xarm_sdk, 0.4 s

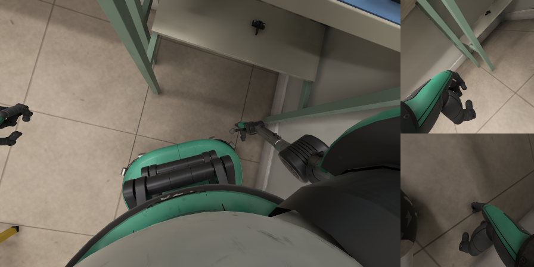R 185 -373 60, -64 -6 -77, 77 -13 -63, 83, tips 18 28 107, 24 132 109, 5 120 123, -9 40 66, -21 39 60. L 379 368 480, 0 0 -100, -77 64 -1, 16, tips 17 -25 106, 17 -69 108, 7 -44 74, -10 -40 66, -21 -39 59. Base. Head -15 59. Camera 262 -18 942, -1 -13 -99, -22 -97 13
right.set_servo_cartesian([185.5, -373.1, 60.3, -140.8, 7.4, 86.4])
right.set_gripper_position(736)
right.move_thumb(17.7, 27.8, 106.7)
right.move_index(24.4, 131.6, 109.5)
right.move_middle(5.3, 120.3, 122.9)
right.move_ring(-9.5, 39.8, 65.8)
right.move_little(-21.4, 39.3, 59.8)
left.set_servo_cartesian([379.0, 367.9, 479.5, -179.7, 0.0, -129.9])
left.set_gripper_position(139)
left.move_thumb(17.2, -25.5, 106.1)
left.move_index(17.0, -68.6, 107.6)
left.move_middle(6.5, -43.8, 74.0)
left.move_ring(-9.9, -39.9, 66.1)
left.move_little(-21.3, -39.2, 59.5)
base.move(0.0, 0.0, 0.0)
head.move(-15.0, 58.7)

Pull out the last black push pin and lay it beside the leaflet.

right.set_servo_cartesian([185.9, -372.5, 72.4, -140.7, 7.3, 86.4])
right.set_gripper_position(724)
right.move_thumb(16.8, 28.1, 106.7)
right.move_index(23.4, 126.8, 112.6)
right.move_middle(3.6, 121.4, 121.7)
right.move_ring(-9.5, 39.7, 65.7)
right.move_little(-21.3, 39.3, 59.9)
left.set_servo_cartesian([379.0, 367.9, 479.7, -179.7, 0.0, -129.9])
left.set_gripper_position(138)
left.move_thumb(17.1, -25.7, 106.1)
left.move_index(17.0, -68.5, 107.6)
left.move_middle(6.5, -43.8, 73.4)
left.move_ring(-10.0, -39.8, 66.1)
left.move_little(-21.0, -39.2, 59.5)
base.move(-0.1, 0.0, 0.0)
